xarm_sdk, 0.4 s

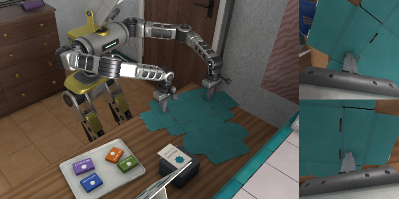R 441 13 15, 0 0 -100, -17 -99 0, 0. L 570 256 15, 1 0 -100, -17 -99 0, 0. Base. Camera 1043 -920 928, -47 64 -61, 79 61 3
right.set_servo_cartesian([441.4, 13.4, 14.8, -179.9, -0.2, -9.9])
right.set_gripper_position(0)
left.set_servo_cartesian([570.0, 256.2, 14.8, 179.9, -0.8, -9.9])
left.set_gripper_position(0)
base.move(0.0, 0.0, 0.0)

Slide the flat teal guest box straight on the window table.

right.set_servo_cartesian([443.6, -11.5, 10.0, -179.9, 0.0, -7.9])
right.set_gripper_position(3)
left.set_servo_cartesian([547.0, 242.3, 10.1, 179.9, -0.2, -8.0])
left.set_gripper_position(3)
base.move(-0.1, 0.0, 0.0)
